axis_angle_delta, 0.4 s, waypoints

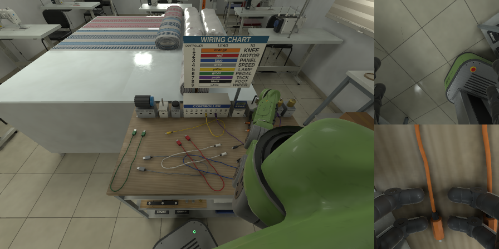R 409 -699 0, 10 -10 -99, -70 70 -14, 23, tips 19 -20 131, 18 19 131, -18 19 131, -18 -18 130. L 299 499 26, 0 0 -100, 38 -93 0, 126, tips 18 74 147, 18 -74 147, -18 -74 147, -18 74 147. Base. Head -30 50. Camera 98 -39 709, 56 -32 -76, -50 -87 0

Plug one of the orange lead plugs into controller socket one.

right position: 0.1 0.0 0.2; rotation: 0.31 0.95 0.04 0.4; gripper: 2.4; thumb: 0.0 0.0 0.0; index: 0.0 0.0 0.0; middle: 0.0 0.0 0.0; ring: 0.0 -0.3 0.1
left position: 0.0 0.0 0.0
base: 0.0 0.0 0.0
